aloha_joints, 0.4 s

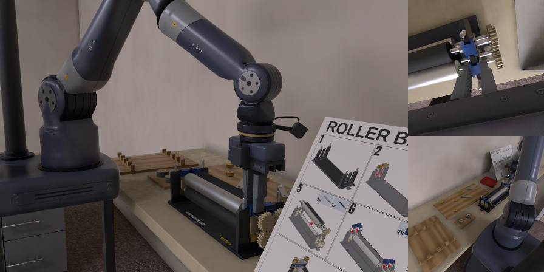R joints 61 49 75 0 56 -62, 309 -451 96, 0 1 -100, 1 -100 -1, 16. Torso joints 496. Base. Camera -94 -979 337, 48 86 -17, 87 -49 0
[1.067, 0.855, 1.312, 0.002, 0.980, -1.077, 0.15, 0.496, 0.000, 0.000, 0.000]

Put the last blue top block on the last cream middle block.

[1.067, 0.861, 1.315, 0.000, 0.972, -1.076, 0.08, 0.496, 0.000, 0.000, 0.000]
